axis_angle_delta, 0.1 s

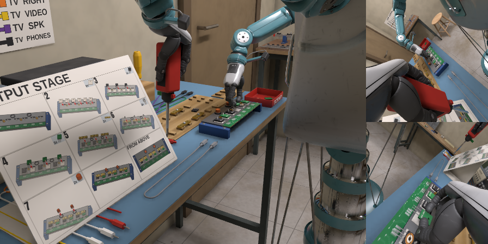R 402 -84 51, -9 -2 -100, -17 99 0, 7, tips 18 31 107, 18 61 108, 7 45 64. L 327 303 248, 17 3 -99, -18 98 0, 35, tips 3 -13 123, 22 -62 125, 3 -66 126. Base. Camera -214 893 453, 61 -70 -37, -76 -65 -1

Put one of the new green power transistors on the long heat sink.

right position: 0.0 0.0 -0.5; rotation: -0.66 0.75 -0.05 0.9; gripper: 0.0; thumb: 0.0 0.8 -0.4; index: 0.1 -0.7 -0.4; middle: 0.0 0.0 0.0
left position: 0.0 0.0 0.1; rotation: 0.83 -0.56 0.06 0.1; gripper: 2.0; thumb: 0.4 -2.5 -0.4; index: -0.1 1.2 -0.5; middle: 0.0 0.9 -0.3
base: 0.0 0.0 0.0
